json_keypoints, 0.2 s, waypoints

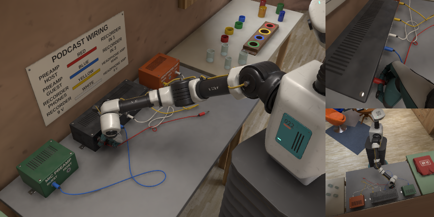R 359 -651 30, 51 -28 -81, -85 -29 -44, 1, tips 14 36 105, 18 58 108, 7 46 62, -10 43 56, -22 42 51. Base. Camera 670 280 1106, -42 -61 -67, -83 56 0
{"arm": {"points": [296.9, -618.0, 127.5, 367.6, -648.2, 34.7, 349.6, -654.4, 25.4], "thumb": [14.0, 35.6, 104.8], "index": [18.3, 58.0, 108.0], "middle": [6.6, 45.6, 62.3], "ring": [-9.9, 43.4, 56.0], "little": [-22.4, 41.7, 50.8]}, "base": [0.0, 0.0, 0.000]}

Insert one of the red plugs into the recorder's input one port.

{"arm": {"points": [300.0, -628.3, 130.9, 370.6, -658.9, 38.4, 353.7, -665.0, 29.6], "thumb": [20.4, 58.8, 89.1], "index": [24.3, 32.7, 89.2], "middle": [6.6, 45.6, 62.2], "ring": [-10.0, 43.5, 55.9], "little": [-22.1, 41.7, 50.7]}, "base": [-0.1, 0.1, 0.000]}
